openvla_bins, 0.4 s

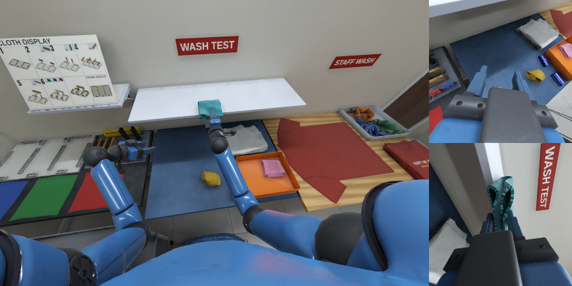R -11 -149 767, -14 -72 68, -1 -69 -72, 30. L -333 19 717, 42 -14 90, 85 42 -33, 58. Base. Head -6 52. Camera 1671, 0 -62 -79

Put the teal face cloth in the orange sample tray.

128 124 121 134 128 128 36 128 128 128 128 128 128 157 128 128 128 128 128
